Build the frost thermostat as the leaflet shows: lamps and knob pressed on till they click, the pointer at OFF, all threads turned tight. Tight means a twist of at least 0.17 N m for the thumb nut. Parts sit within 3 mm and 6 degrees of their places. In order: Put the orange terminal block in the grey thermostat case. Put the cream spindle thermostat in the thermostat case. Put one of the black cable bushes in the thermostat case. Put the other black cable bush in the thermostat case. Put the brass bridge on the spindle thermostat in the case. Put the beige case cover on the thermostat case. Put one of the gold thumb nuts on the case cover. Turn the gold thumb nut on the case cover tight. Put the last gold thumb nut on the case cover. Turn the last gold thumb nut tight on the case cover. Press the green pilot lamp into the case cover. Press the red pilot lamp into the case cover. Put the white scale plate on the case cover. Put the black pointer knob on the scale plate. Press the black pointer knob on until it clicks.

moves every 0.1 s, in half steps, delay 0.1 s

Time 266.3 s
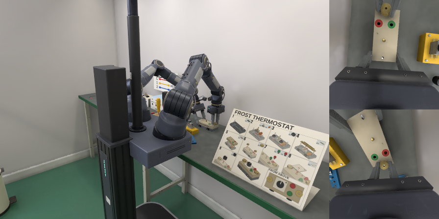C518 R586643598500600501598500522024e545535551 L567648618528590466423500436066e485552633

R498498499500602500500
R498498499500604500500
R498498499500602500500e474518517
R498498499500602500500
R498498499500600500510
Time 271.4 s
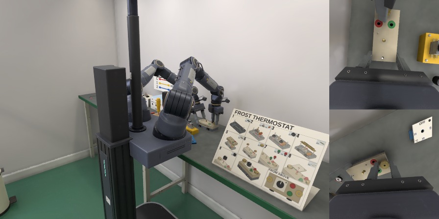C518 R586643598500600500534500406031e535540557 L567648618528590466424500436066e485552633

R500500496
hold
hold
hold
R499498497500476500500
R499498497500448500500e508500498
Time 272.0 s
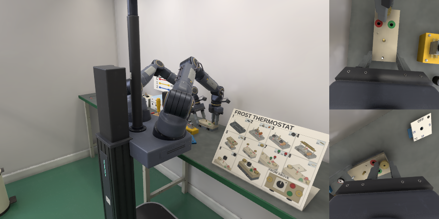C518 R586643598500600500540500408031e535540557 L567648618528590466424500436066e485552633

R499498497500424500500
R499498497500408500500
R500498496501400498500
R500498496501398498500
R499498497500398500500e525496489
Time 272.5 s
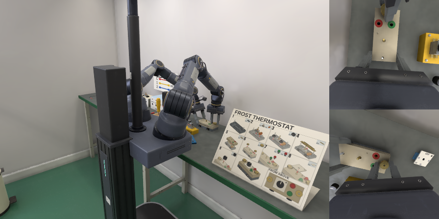C518 R586643598500600500595500470031e541537553 L567648618528590467424500436066e485552633

R501498498500398500500
R499498497500396500500
R499498497500396500500
R501498498500398500500
R501498498501400498500e525500489
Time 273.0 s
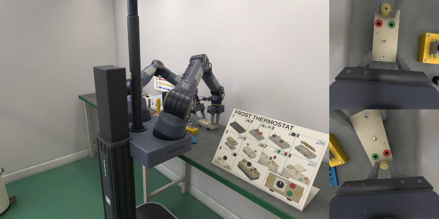C518 R586643598500600500579500562031e549535549 L567648618528590467424500436066e485552633

R499500497501398498500
R499498497500398500493
R499498497500398500500
R498498499500404500500
R498498499500418500500e519506490
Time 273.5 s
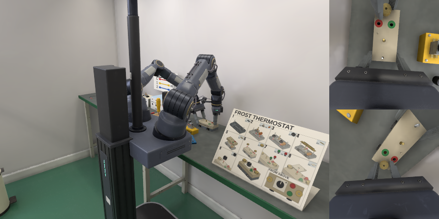C518 R586643598500600500495500600029e556534545 L567648618528590466424500436066e485552633

R501498498500442500500
R501498498502490501493
R501498498502538501500
R499498497501574498493
R499498497501594498504
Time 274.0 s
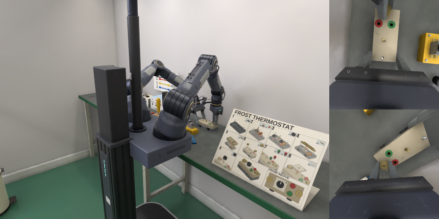C518 R586643598500600500500500600024e555534545 L567648618528590467424500436066e485552633

R499500497500600500500e469504522
R499500497500600500500
R499498497500600500500
R499500497500602500500
R498500496500604500500
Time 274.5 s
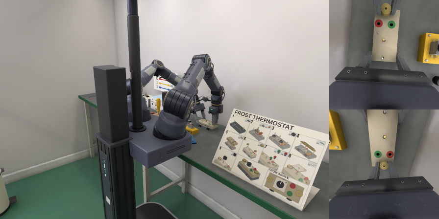C518 R586643598500600500582500557024e548535550 L567648618528590467424500436066e485552633

R498498496500602500500e470512520
R498500496500600500500
R498500496500600500500
R498500499499602502500
R497500498499602502500
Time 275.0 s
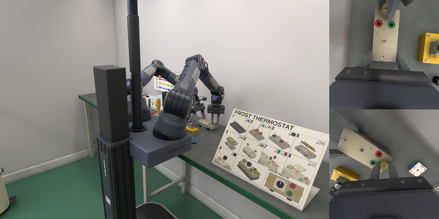C518 R586643598500600500594500465024e541537554 L567648618528590466423500436066e485552633

R497500498500602500500e474520517
R498500499500600500510
R498500499500584500508
R498498499500562500500
R498498499500534500500
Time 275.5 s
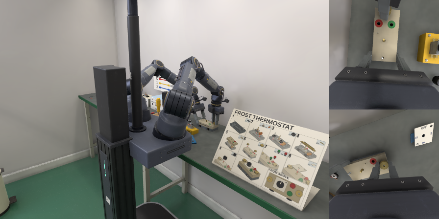C518 R586643598500600500538500408034e535540557 L567648618528590466423500436066e485552633

hold
R499500497
hold
hold
hold
R499498497500476500500
